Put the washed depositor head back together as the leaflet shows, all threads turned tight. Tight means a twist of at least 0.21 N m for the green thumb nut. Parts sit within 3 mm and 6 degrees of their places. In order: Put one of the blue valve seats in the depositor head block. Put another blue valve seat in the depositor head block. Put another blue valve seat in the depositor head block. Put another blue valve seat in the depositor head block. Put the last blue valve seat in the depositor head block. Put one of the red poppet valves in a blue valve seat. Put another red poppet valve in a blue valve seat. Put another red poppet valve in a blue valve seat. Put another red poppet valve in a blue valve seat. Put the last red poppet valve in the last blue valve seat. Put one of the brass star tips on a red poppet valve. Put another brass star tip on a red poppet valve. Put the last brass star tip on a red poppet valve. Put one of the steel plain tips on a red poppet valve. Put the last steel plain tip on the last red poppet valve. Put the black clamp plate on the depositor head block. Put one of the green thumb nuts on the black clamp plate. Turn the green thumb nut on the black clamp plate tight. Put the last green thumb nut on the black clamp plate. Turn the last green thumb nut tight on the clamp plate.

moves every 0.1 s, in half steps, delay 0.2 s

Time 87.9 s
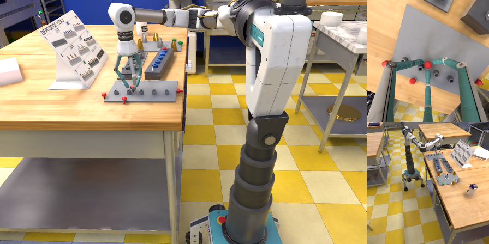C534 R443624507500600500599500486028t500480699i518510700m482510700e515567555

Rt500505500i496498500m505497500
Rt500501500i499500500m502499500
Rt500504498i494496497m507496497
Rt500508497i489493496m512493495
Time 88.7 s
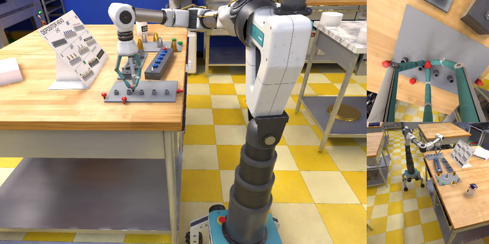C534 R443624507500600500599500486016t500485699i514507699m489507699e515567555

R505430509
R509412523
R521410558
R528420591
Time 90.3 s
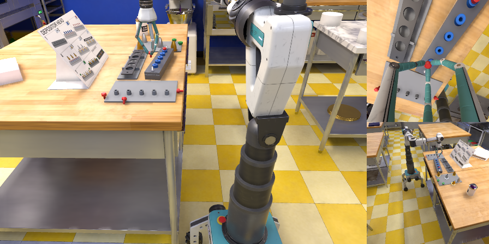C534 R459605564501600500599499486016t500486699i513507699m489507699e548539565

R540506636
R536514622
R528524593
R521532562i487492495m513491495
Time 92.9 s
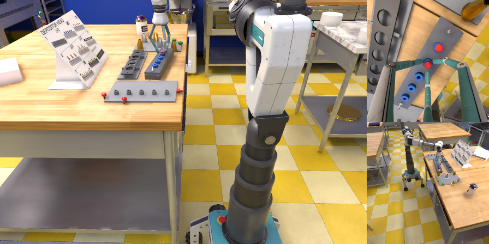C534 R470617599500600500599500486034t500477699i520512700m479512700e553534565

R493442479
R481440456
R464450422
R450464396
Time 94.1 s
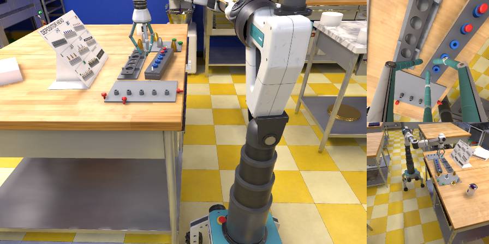C534 R450606562500600501599500486034t500477699i520512700m479512700e540547565

R433496364
R433496364
R433496364e400532454
R433496364e400514450
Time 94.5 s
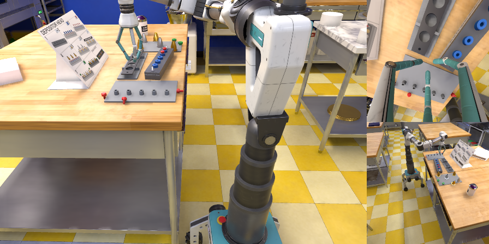C534 R439606541500600500599500486034t500477699i520512700m479512700e525556561

R434496366e406494451
R436498366e407488447
R436506366e408494441
R436518370e414494438
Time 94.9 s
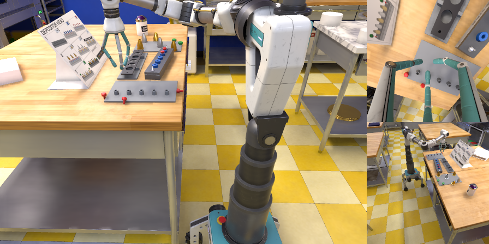C534 R427606521500600500599500486034t500477699i520512700m479512700e508560553

R443540385e427502442
R453558404e446514451
R470566436
R484562462
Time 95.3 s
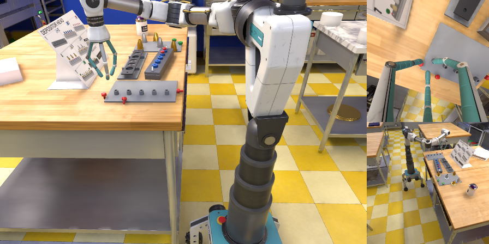C534 R417610501501600501599499486034t500477699i520512700m479512700e493559544

R495542482
hold
hold
hold
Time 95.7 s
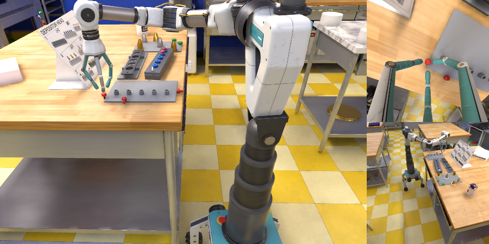C534 R414619495500600500599500486034t500477699i520512700m479512700e489562539

hold
R502510500
R502522500
R502532500
R504530499
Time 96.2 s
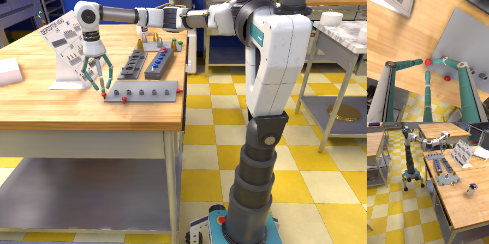C534 R414620495500600500599500486034t500477699i520512700m479512700e489562539

R504522497
R504510497
hold
hold
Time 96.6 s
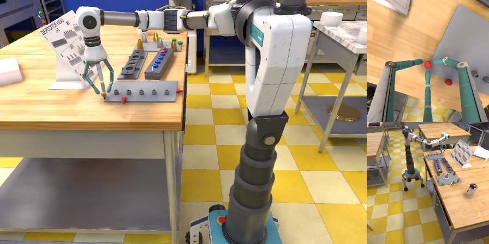C534 R414625495500600500599500486034t500477699i520512700m479512700e490564540

hold
Rt500504500i496497500m505497500
hold
Rt500504500i496498500m505497500
Rt500504500i495498500m505497500
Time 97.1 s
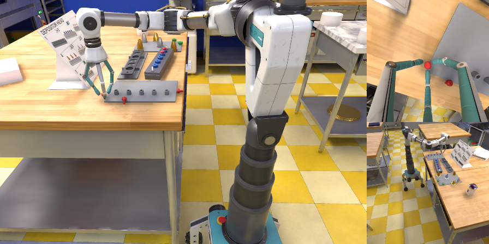C534 R414626495500600500599500486028t500479699i518510700m482510700e490564540

Rt500504500i496498500m505497500
Rt500504500i496497500m505497500
Rt500502500i497498499m504498499
Rt500505498i492495497m509495496
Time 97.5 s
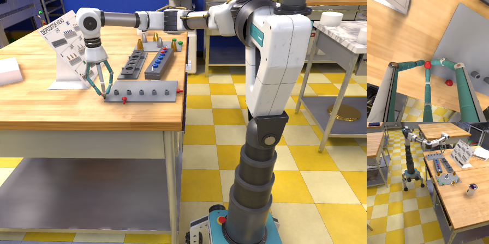C534 R414626495500600500599500486019t500484700i514508700m487507700e490564540

Rt500510496i486493494m514492494
Rt500511496i485492494m514492494
R502486498
R502468498
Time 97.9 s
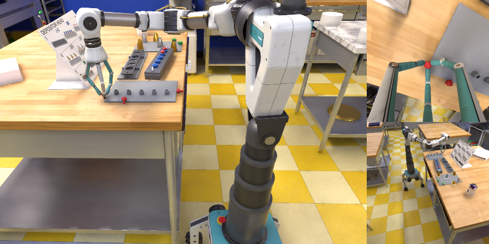C534 R414626495500600500599500486016t500485699i513507699m488506700e490564540

R504442501
R509418509
R521406529
R537404557
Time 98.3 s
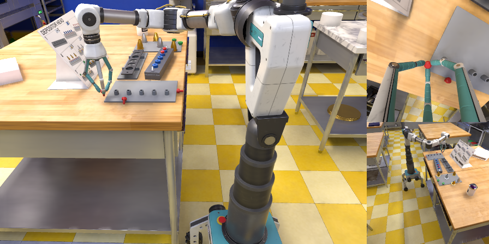C534 R414621495500600500599500486016t500485699i513507699m488506700e490563540

R553420585
R566444607
R572468621
R575484624
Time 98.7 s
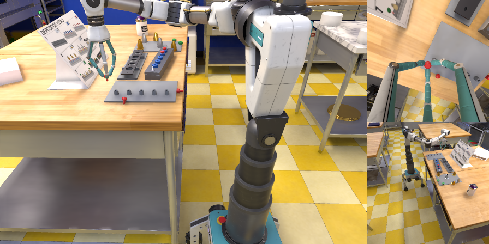C534 R419607504500600500599500486016t500485699i513507699m488506700e494558544

R575492626
R577494624
R577496626500500498500
R575496626
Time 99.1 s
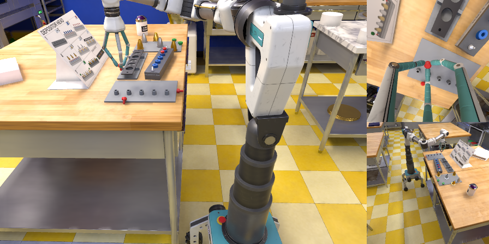C534 R431605524500600500599500486016t500485699i513507699m488506700e509554555

R575498626
R575496626
R577496626
R577496626
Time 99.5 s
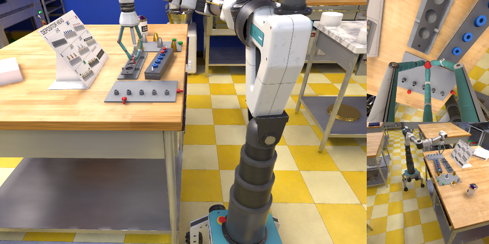C534 R443605544500600500599500487016t500485699i513507699m488506700e526550562

R577498626
R575498626
R575504622
R570510615
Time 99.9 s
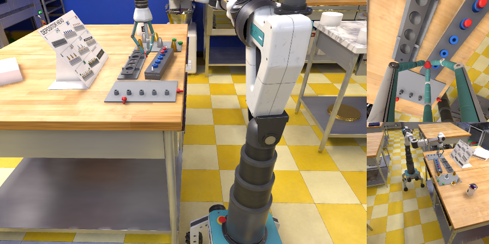C534 R455605564500600500599499487016t500485699i513507699m488506700e542545565

R559520596
R542528569
R526530541
hold
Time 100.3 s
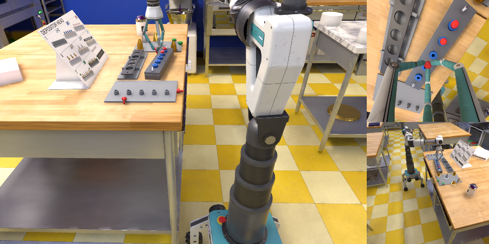C534 R465607582501600499599499486016t500485699i513507699m488506700e552539566

R507508505
hold
hold
hold
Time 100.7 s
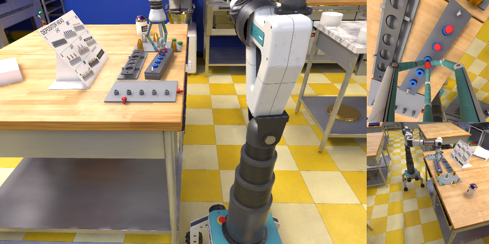C534 R468611586501600500599499487016t500485699i513507699m488506700e555538566

R501510496502500500500
R501522494503500495500
R501534494505500493500t500509497m515493494
R501534494t500507498i489494496m511495496
R501524496503500495500t500502500i496498499m504498499
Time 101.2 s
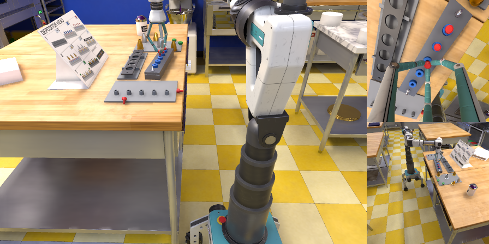C534 R468612586501600501599499486016t500485699i513507699m488506700e555538566

Rt500499500i501500500m499500500
Rt500499500i501501500m499500500
Rt500498500i501501500m498501500
Rt500498500i502501500
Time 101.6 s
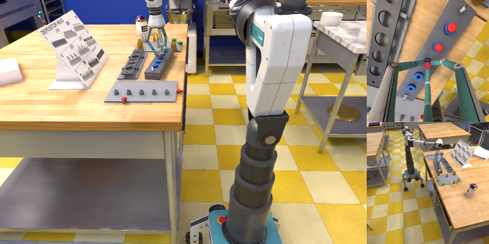C534 R468617586504600502599496486018t500484699i514508700m487507700e553539566

R502498498t500495500i505503500m494503500
Rt500495500i505503500m494504500
Rm495503499
hold
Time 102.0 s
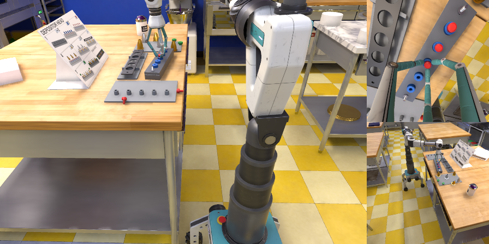C534 R468617586504600503599496486025t500480699i517510700m484509700e553539566

hold
hold
R501478496
R501458492t500502500i498499499m502499500
R506442475t500503499i495497498m504498499e506506501
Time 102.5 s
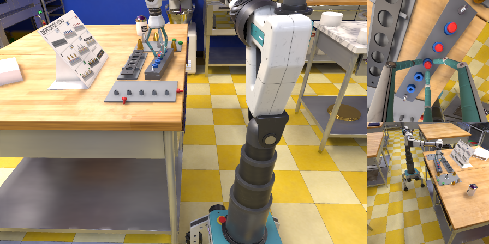C534 R468617586504600502599496486034t500477699i520512700m479512699e553539566

R515438453t500507498i490494497m509495497e518498499
R528450419500500502500t500500501i500500501m501500500e536488499
R542464391498500502500t500503500i498499500m503498500e548476497
R549478369499498504500t500497501i505503502m496502502e556476496
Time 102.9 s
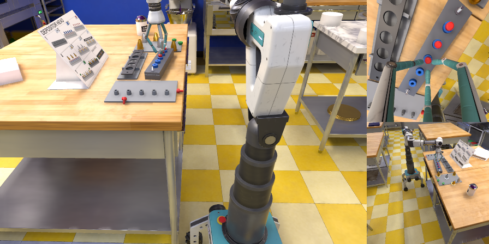C534 R468610583504600502599496486023t500481698i514508698m484509698e554539566

R552488359
R554494357499500504500
R553498355497500505500
R554498357497500505500
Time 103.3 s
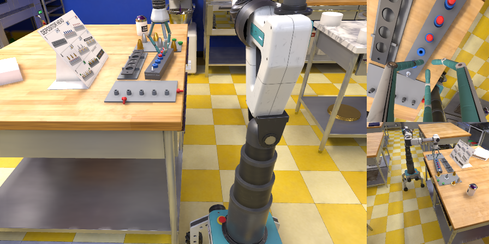C534 R474606565502600503599498487027t500480699i517510700m483510699e562536565

R556498356497500505500e527492494
R554498357497500505500e522498497
R554498357497500505500
R554506359497500505500
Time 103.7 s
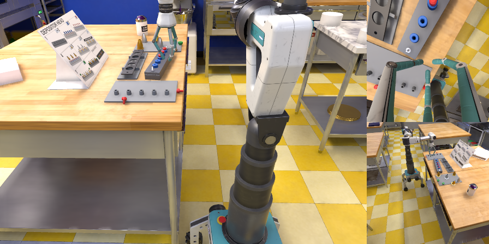C534 R482606542499600503599501487029t500479699i518510700m482510699e568533564

R550518361
R544540376496500503500
R537560397498500502500
R526568429
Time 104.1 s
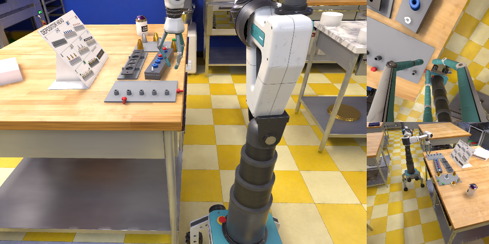C534 R489607520496600502599504487029t500479699i518510700m482510699e568534564

R516562459498500502500
R507542481
R503522492
hold
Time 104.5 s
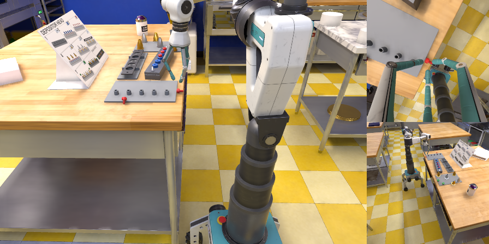C534 R494617507495600501599505487029t500479699i518510700m482510699e562536565

hold
hold
hold
R502516498
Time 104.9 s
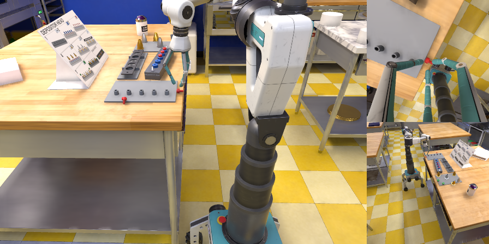C534 R494620506495600501599505487029t500479699i518510700m482510699e562536565

R500534498500498500500
R500546498
R500546498
R500532498
hold
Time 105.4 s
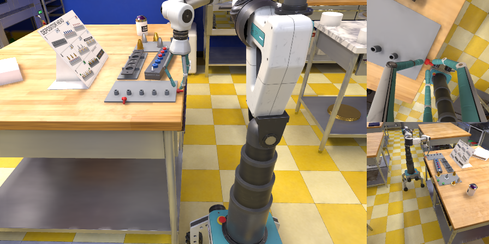C534 R493624506495600501599505487029t500479699i518510700m482510699e561536565

hold
hold
hold
R503498495
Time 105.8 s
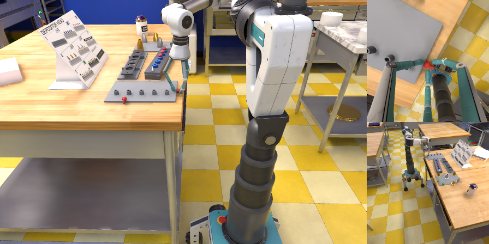C534 R493629506495600501599505488029t500479699i518510700m482510699e559537565

Rt500502500i497498500m502499500
R501500496t500505500i495497500m504498500
Ri495497500m504498500
Rt500504500i495497500m504498500
Rt500504500i495497500m504498500
Rt500505500i495497500m504498500
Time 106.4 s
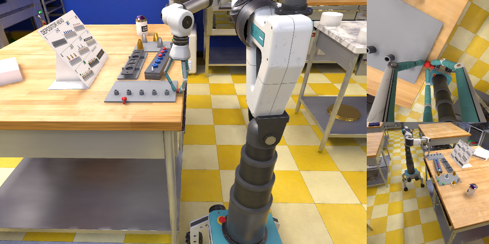C534 R493629506495600501599505488020t500483699i513508700m485508699e559537565

R504500497t500505500i499499499m500499500
Rt500503499i494496497m504497498
Rt500507497i489493495m510494496
Rt500508497i488493496m512493496
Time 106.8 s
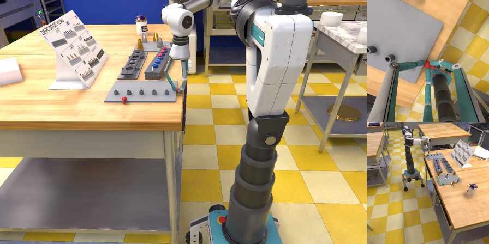C534 R493628506494600501599506488015t500485700i511507701m487508700e559537565

Ri491493496m508494497
hold
hold
R502478498
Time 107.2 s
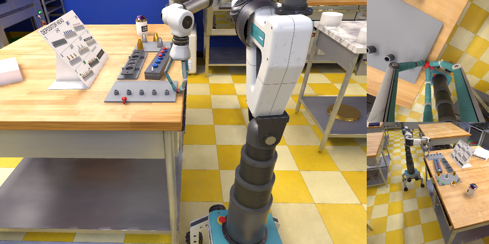C534 R493629506495600501599505488012t500485699i508506699m490506699e559537565

R500454500e518498497
R494422511
R486402526i492492496m507494497
R476404546499500508500
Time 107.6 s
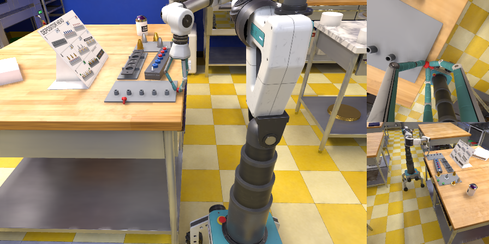C534 R493626506495600500599505488011t500485699i508506699m490506699e560536565

R469418561498498516500
R468442567498496531500
R470462567500494538500i493492497m506494497
R473480563499494545500e638480461
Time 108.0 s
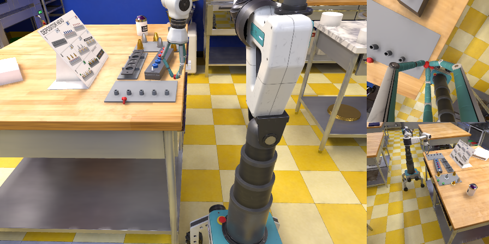C534 R490612512492600500599508488011t500485699i508505699m490506699e567534564

R477490560499494549500
R478496556499494551500
R478498556501494550500
R479500552501494548500
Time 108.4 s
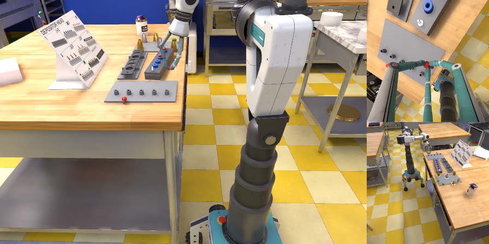C534 R483608523470596499595529491011t500485699i509505699m490506699e586530559

R477502552501494548500
R479504552501494548500
R479504552501496550500
R479504550501496550500t500509497i494492497m505494498e572580455
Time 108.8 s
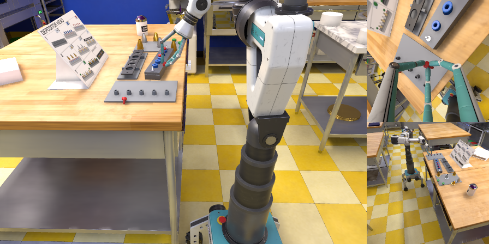C534 R478607532446584498584553494011t500485699i509505699m490506699e603532551

R477504552501496550500e562602456
R475506552503496550500e556630455
R474508554503498548500e543662449
R472512555505498548500e529698437
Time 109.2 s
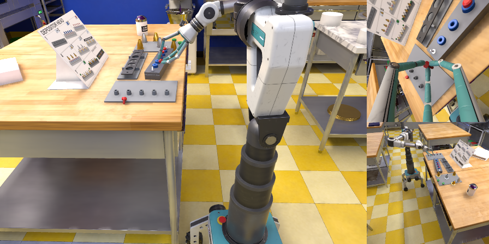C534 R474607540426567496567574497012t500485699i509505699m490506699e615542544

R469514551503496548500e510710430
R467516549503496548500e493674440
R467518547503496546500e482624460
R473528547504498542500e480580477
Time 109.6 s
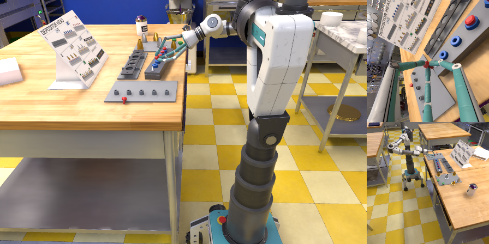C534 R469607549411546496546589499012t500485699i509505699m490506699e621568535

R478538542505500534500e480558487
R486536530504504524500m504493498e485538492
R494524515e491522495
Re496508499
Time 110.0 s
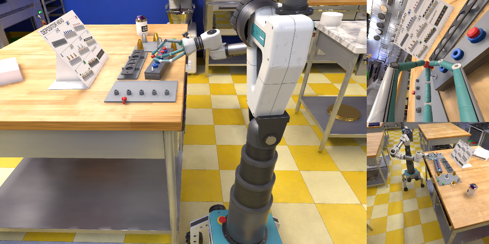C534 R464610556403524494524597501012t500485699i509505699m490506699e618584530

R500502500
R500498498502500500500
hold
hold
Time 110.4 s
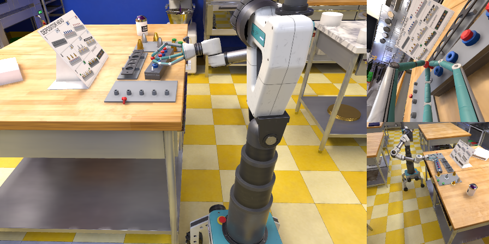C534 R463613559402518496518598502012t500485699i508505699m490505699e618586529

R502500500
R508504501500500502500e502496500
R510510502e504494499
R510516501501500504500e502494502
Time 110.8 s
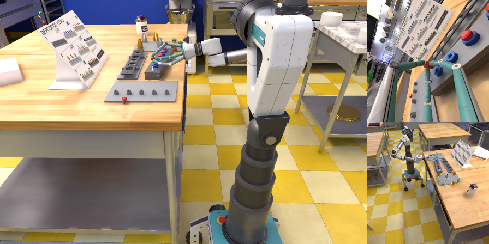C534 R463613558402518495518598502012t500485699i508505699m490505699e618586529

R506518499501500504500
R504518497t500509497i496493498m504494498e498504500
R501514496t500504499i498497499m502497499e496504501
Rt500499500i501500500m499500500e496500503
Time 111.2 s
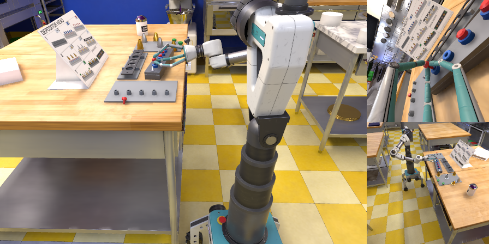C534 R465615559402517495517599502012t500485699i508505699m490505699e619585529

Rt500499500i501500500m499501500
Rt500499500i502501500m498501500
Rt500498500i502501500m498501500
Rt500497500i503502500m496502500
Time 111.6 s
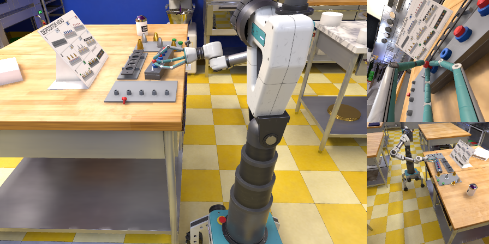C534 R465617559401516495516599502014t500483699i509506700m489506699e619586528

Rt500496500i506504500m494504500
Rt500499500i506503500m494505501
Rt500501500i506503500m495505501
Ri502501500m497505501
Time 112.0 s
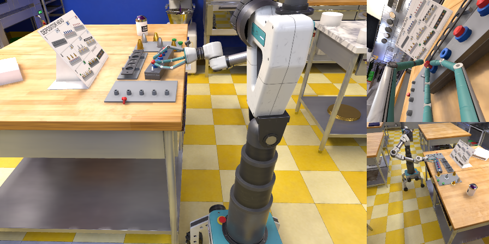C534 R465617559401516495516599502022t500479700i513507699m485507699e619585528

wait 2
Rm501502500
hold
R496500501m502501500
hold
Rm503500500
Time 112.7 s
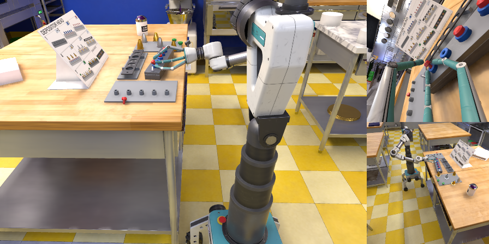C534 R465617559401516495516599502029t500480699i518510699m480512700e619585528

hold
R498500498m504500500
Rm505500500
hold
Rm505501499
Rm505501499
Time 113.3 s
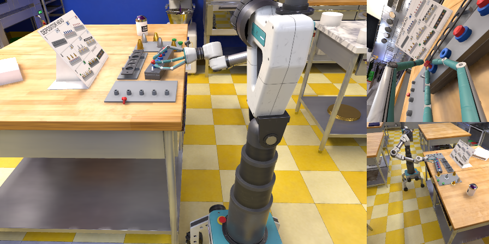C534 R465617559401516495516599502028t500480699i518510699m481510700e618585529

R512496500e507486503
R531494502e521460503
R543488502499500494500m505501499e530430510
R547482501500500486500t500499500m504502499e529410516
R536474501500500474500t500493500i505503500m495503500e517380534
R524470498499502464500t500489500i509506500m488505500e502350552
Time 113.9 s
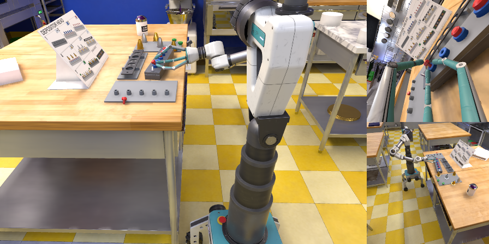C534 R468616559402517495517599502027t500480699i518510699m484511700e621581529

R510466497499502456500t500491500i508505500m489504500e479320564
R501468496499502452500m493502500
R491470495499502450500
R487472494499502452500
